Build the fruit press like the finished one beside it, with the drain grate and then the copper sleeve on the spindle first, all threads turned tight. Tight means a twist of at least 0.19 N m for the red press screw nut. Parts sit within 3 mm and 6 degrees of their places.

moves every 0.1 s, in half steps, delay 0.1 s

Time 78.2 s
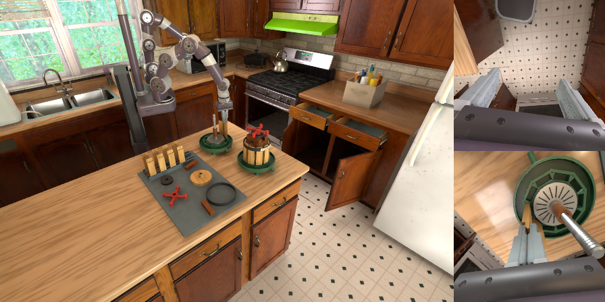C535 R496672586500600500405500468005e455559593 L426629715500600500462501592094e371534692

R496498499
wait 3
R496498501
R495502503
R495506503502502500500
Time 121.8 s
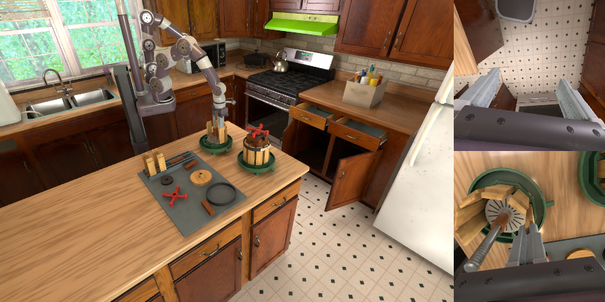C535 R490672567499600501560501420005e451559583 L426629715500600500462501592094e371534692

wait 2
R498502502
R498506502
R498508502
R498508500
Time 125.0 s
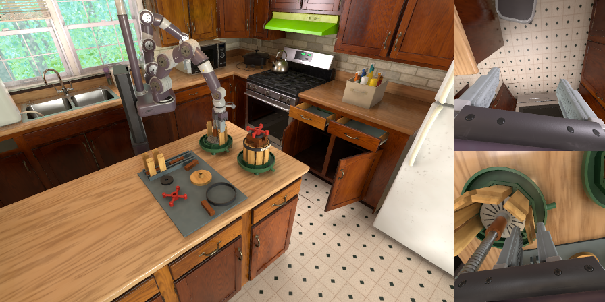C535 R490678567500600500560500420026e453563582 L426629715500600500462500592094e371534692

R453468479
R420484464
R396494450
R383498445
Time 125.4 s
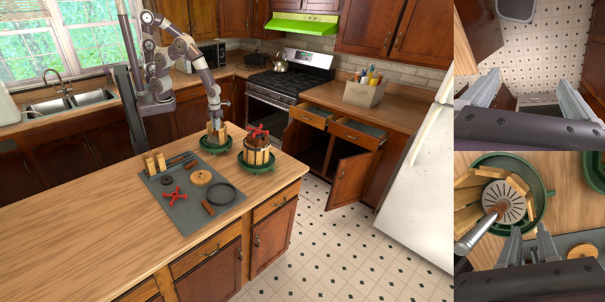C535 R481673563501600500560500420026e446557580 L426629715500600499462501592094e371534692

R378500442
R378500442
R378500442500498502500
R375500444
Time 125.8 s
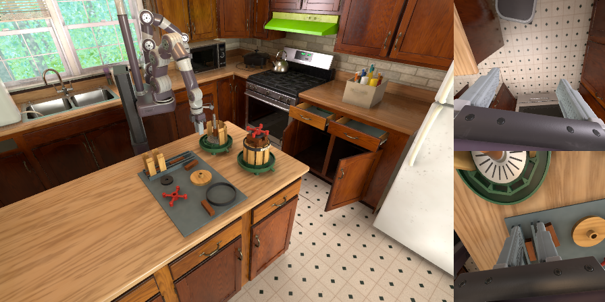C535 R457673551501600501560500420026e433553573 L425629715500600499462501592094e371534692

R375500444
R376502442
R376504442
R378506442499498504500
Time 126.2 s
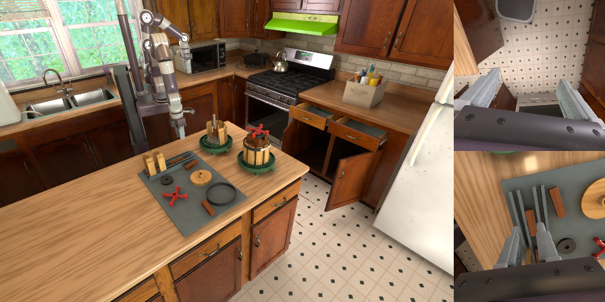C535 R431673539502600501560500420026e418552565 L425629715500600499462501592094e371534692

R383508445
R392510450
R414512461
R440514474
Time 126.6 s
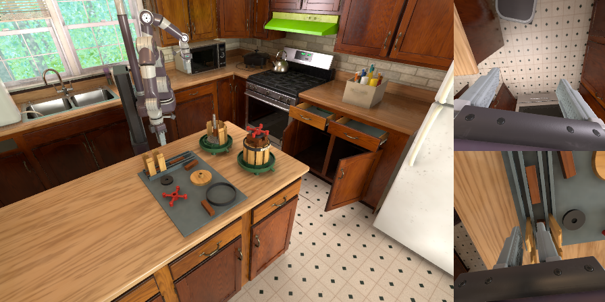C535 R407675527502600501561500421026e404555558 L425629715500600499462501592094e371534692

R468514487
R487512495
R498508500
hold
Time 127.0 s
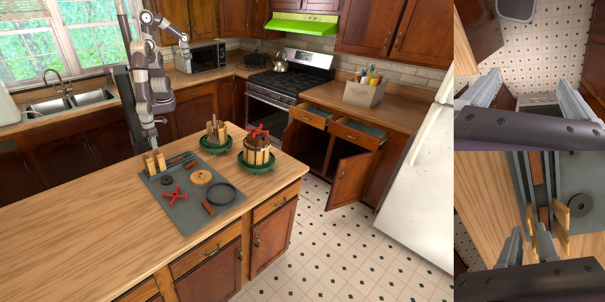C535 R399678523501600501561500421026e400558554 L425629715500600500462501592094e371534692

hold
hold
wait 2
R501498504
hold
